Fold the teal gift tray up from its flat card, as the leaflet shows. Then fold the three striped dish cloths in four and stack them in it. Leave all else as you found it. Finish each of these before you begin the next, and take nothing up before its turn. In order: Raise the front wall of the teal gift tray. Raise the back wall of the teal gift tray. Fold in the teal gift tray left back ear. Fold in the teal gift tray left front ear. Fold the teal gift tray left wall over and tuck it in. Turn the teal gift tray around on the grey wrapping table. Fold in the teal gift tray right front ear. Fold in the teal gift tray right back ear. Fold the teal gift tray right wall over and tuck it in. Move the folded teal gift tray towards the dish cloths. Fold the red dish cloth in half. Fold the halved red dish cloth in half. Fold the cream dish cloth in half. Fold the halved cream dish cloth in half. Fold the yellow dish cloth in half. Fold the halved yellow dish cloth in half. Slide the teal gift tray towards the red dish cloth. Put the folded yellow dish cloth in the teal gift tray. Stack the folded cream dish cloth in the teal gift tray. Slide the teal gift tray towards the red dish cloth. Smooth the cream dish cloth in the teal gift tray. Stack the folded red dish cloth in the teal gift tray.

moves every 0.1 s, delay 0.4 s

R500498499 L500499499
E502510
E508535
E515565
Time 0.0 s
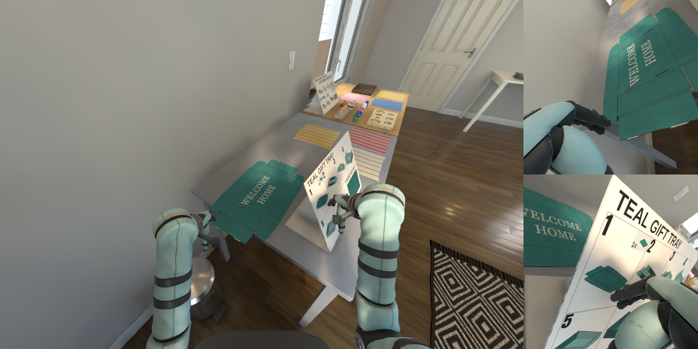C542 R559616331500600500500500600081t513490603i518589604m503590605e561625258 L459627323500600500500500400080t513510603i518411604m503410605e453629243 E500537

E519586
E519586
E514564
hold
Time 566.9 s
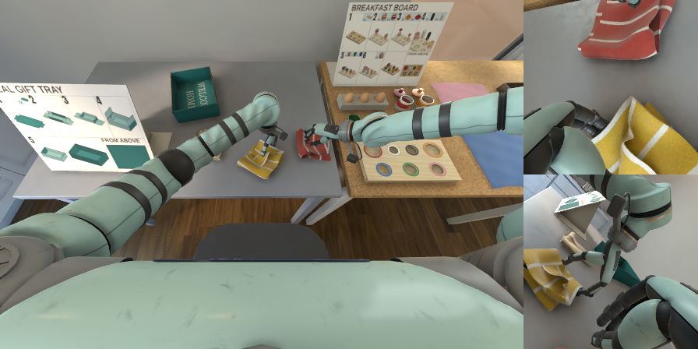C565 R542626341473595516418469547006t513530605i518548606m503549605e613540291 L506641341476588460455453424049t513492605i518430605m503431605e446594296 E500560

L500496501513500492500
L500497501513500492500
L500497501512500492500
L500497501512500493500
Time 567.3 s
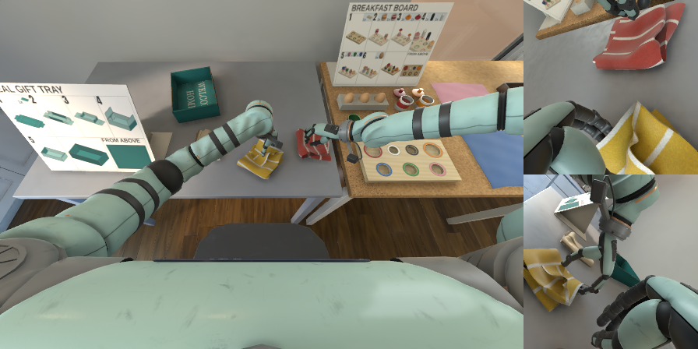C565 R542626341473595516418469547006t513530605i518548606m503549605e613540291 L506640342487597479451476416048t513491605i518430605m503431605e437600291 E500560

L500497500508500496500
hold
hold
hold
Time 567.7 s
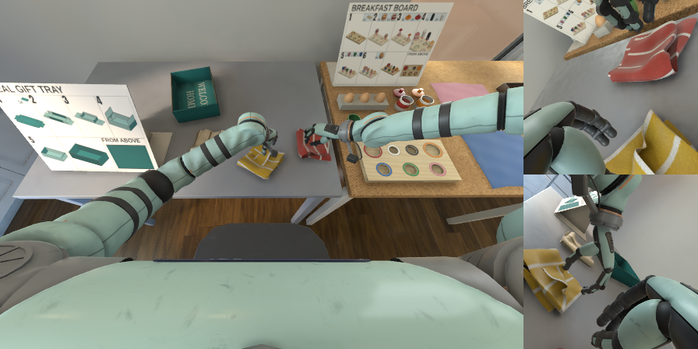C565 R543626341473595516418469547006t513530605i518548606m503549605e613540291 L507639344498600496449496414048t513491605i518430605m503431605e432603287 E500560

R496499495501500501500t500495500i500505500m500505501 L490492496501500498500
R493500492502500503500t500489500i500511500m500511501e505513495 L480485493503500497500
R491500490502500504500t500484500i500516500m500515500e506514494 L476483491504500498500
R491500490502500504500t500483500i500517500m500516500e506513494 L476483491504500498500
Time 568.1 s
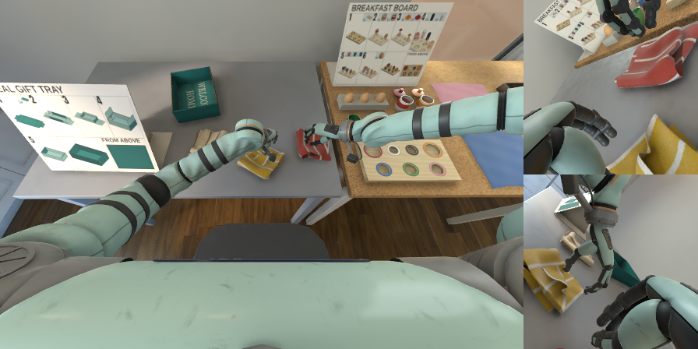C565 R543626341473595516418469547006t513530605i518548606m503549605e613540291 L507639344501600503449503414048t513491605i518430605m503431605e431604285 E500560

R492501491502500504500e505515494 L476483491504500497500
R491500492503500504500e504516494 L477484492503500497500
R485501493503500505500e502519496 L476488496504500498500
R479502494504500506500e498522500 L475492499504500498500
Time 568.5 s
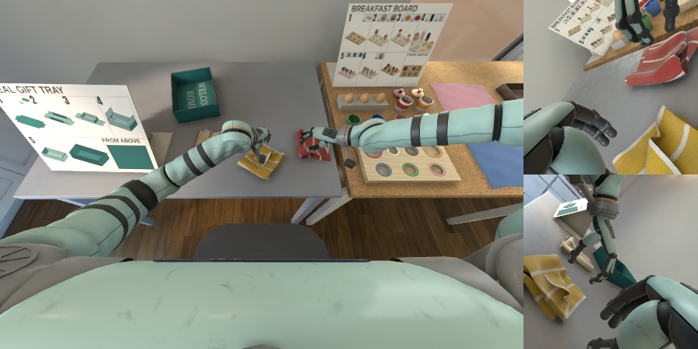C565 R540627338469593518419464547030t513518605i518561606m503561606e615544289 L499633342505600508450509414048t513491605i518430605m503431605e423605283 E500560

R476502495504501507500 L474493500504500497500
R475503496504501507500 L473493500505500497500
R475503496504500507500 L473494500505500497500
R475502496505500507500 L474494500505500497500
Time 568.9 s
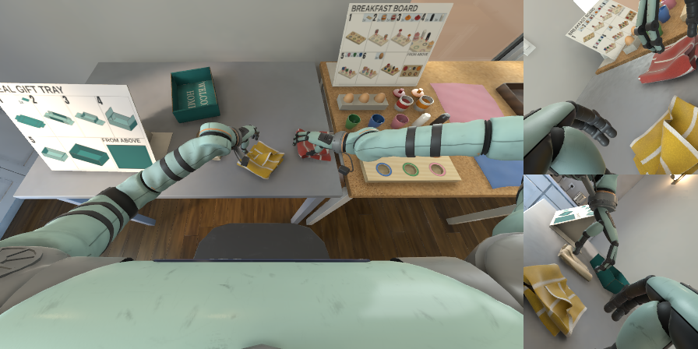C565 R534628335463590522422457545047t513509605i518569606m503569606e617551286 L489627340509599514450517415048t513491605i518430605m503431605e412604278 E500560

R476503495505500507500 L475493500505500497500
R477503496504500507500 L477494500505500498500e478489488
R479505501503500506500 L485496500503500499500e486492494
R482508506503500505500
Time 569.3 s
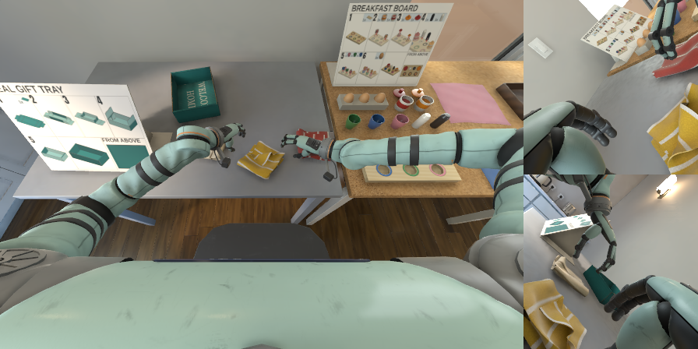C565 R522629334452583528428445542048t513509605i518569606m503569606e614562288 L476625340514596522451526417048t513491605i518430605m503431605e399601269 E500560

R483509509503500504500
R485508508502500503500
R491504503501500502500
R497500500
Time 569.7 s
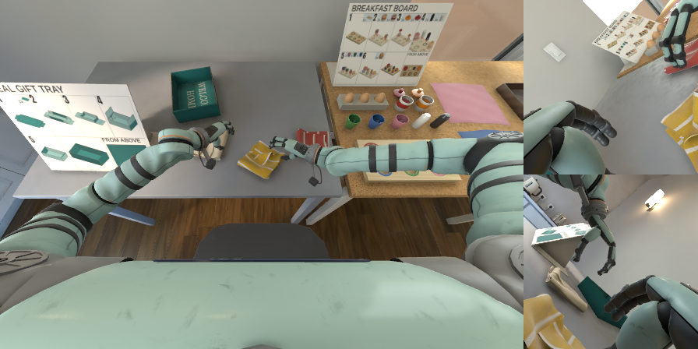C565 R514632334446578532433437539048t513509605i518569606m503569606e610569290 L470623341516595527452531418048t513491605i518430605m503431605e393598266 E500560

hold
hold
hold
hold
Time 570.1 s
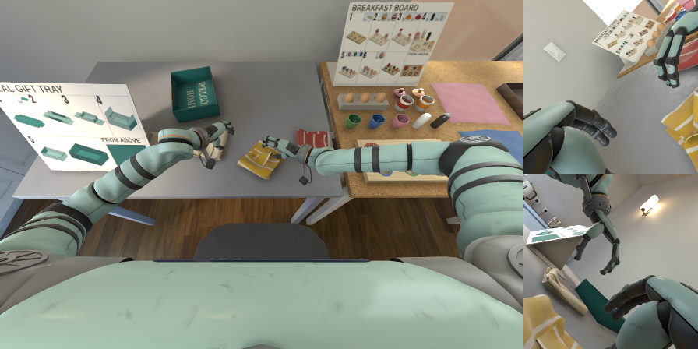C565 R508635337442575533435433537048t513509605i518569606m503569606e604575292 L470623341516595526452531418048t513491605i518430605m503431605e393598266 E500560

R501499499
R502499499 L501499500
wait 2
R500498500
hold
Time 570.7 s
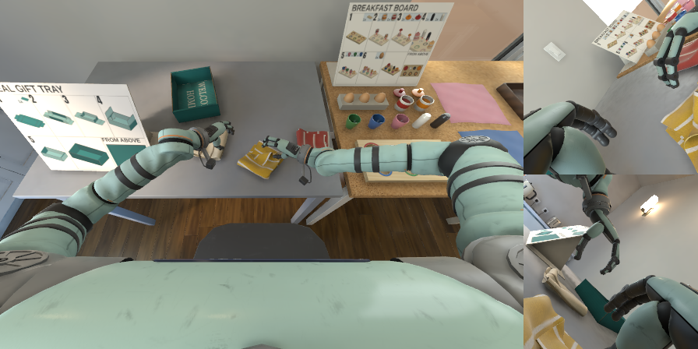C565 R508635337442575533435433537048t513509605i518569606m503569606e604575292 L470623341516595526452531418048t513491605i518430605m503431605e393598266 E500560

R499501500501501501500
R499505501503501504500
R499507501504500506500
R498508501504500506500
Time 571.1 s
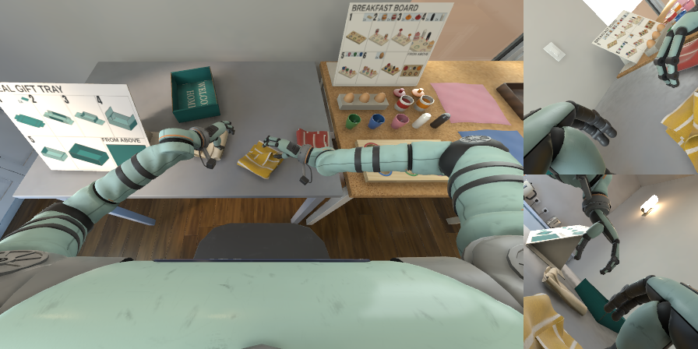C565 R509635338442575533435433537048t513509605i518569606m503569606e604575292 L470623341516595526452531418048t513491605i518430605m503431605e393598266 E500560

R496508502503500505500
R493506503
R492504503
R493501502
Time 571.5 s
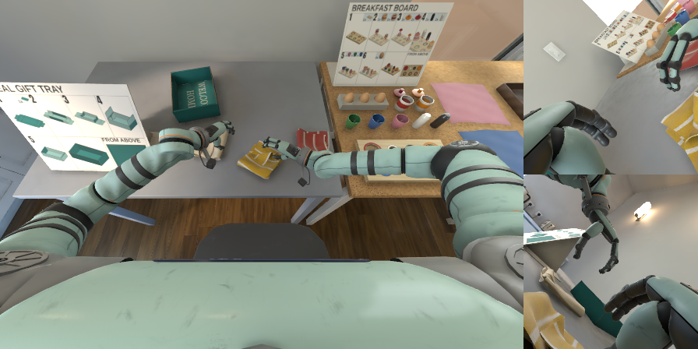C565 R508637338438569537440428535048t513509605i518569606m503569606e602578292 L470623341516595526452531418048t513491605i518430605m503431605e393598266 E500560

R494499502
R494498502
R495496502
R497494501
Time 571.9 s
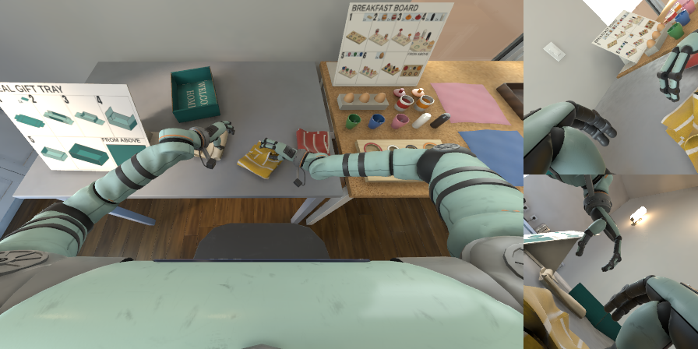C565 R505640340436567538442425533048t513509605i518569606m503569606e598582292 L470623341516595526452531418048t513491605i518430605m503431605e393598266 E500560

R498492500
R499491500
R499491501
R499492504
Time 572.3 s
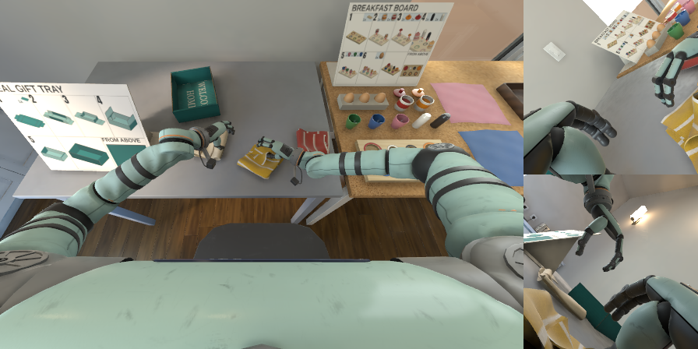C565 R503640341436567538442425533048t513509605i518569606m503569606e596583293 L470623341516595526452531418048t513491605i518430605m503431605e393598266 E500560

R499493506
R500493506
R500494506
R500496508
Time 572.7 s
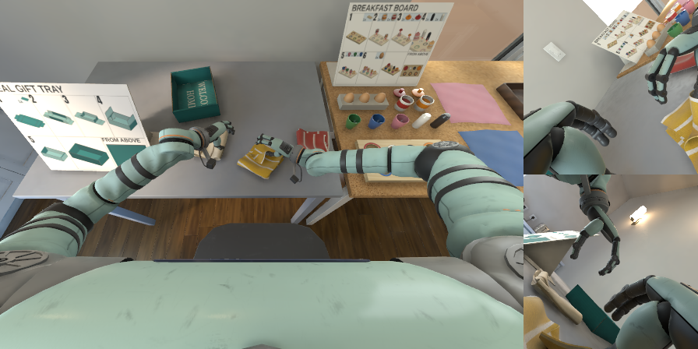C565 R502637342436567538442425533048t513509605i518569606m503569606e597581294 L470623341516595526452531418048t513491605i518430605m503431605e393598266 E500560

R499497510
R499497510e492494508
R500496509
R501495509
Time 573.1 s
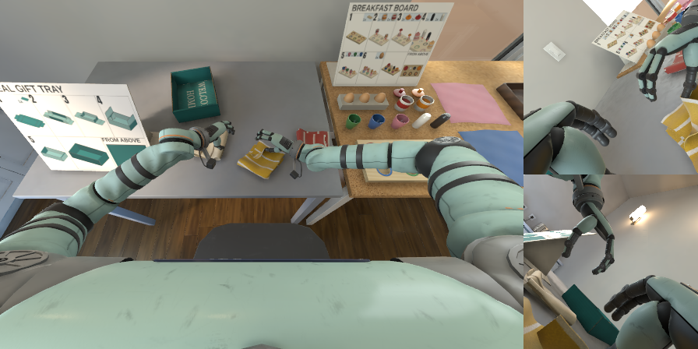C565 R502635345436567538442425533048t513509605i518569606m503569606e596580295 L470623341516595526452531418048t513491605i518430605m503431605e393598266 E500560

R502494507
R502494507
R502495505
R501497502
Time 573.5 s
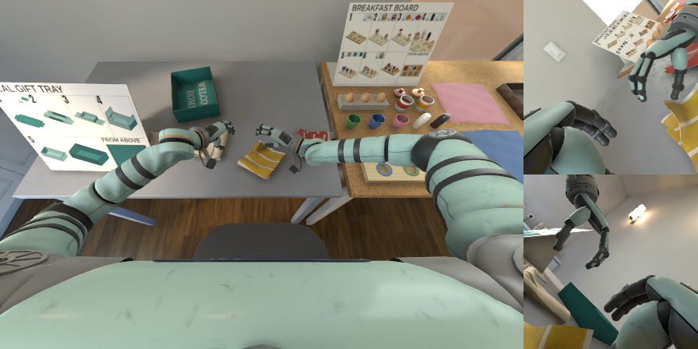C565 R502634350436567538442425533048t513509605i518569606m503569606e593577298 L470623341516595526452531418048t513491605i518430605m503431605e393598266 E500560

R500498500
hold
hold
hold
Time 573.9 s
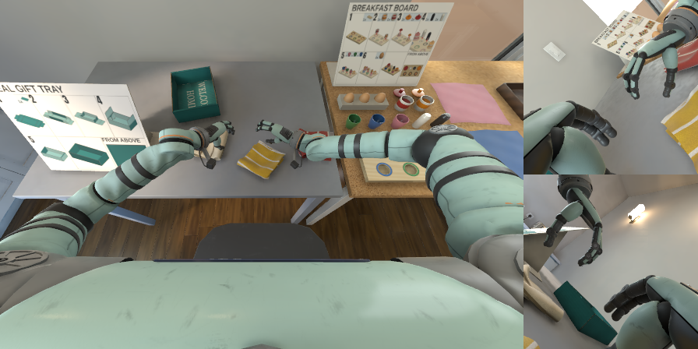C565 R502632353436567538442425533048t513509605i518569606m503569606e593575299 L470623341516595526452531418048t513491605i518430605m503431605e393598266 E500560

R510494496498500497500 L492497512499493500500t500498500i500503500m500503500
R520489494496500494500 L484495525497486501500t500495500i500505500m500505500
R524488494496500493500 L482493529497484501500
R523488493496500493500 L482493530497484501500t500496500i500505500m500504500
R523488493496499494500 L481494530497484502500i500502500m500501500
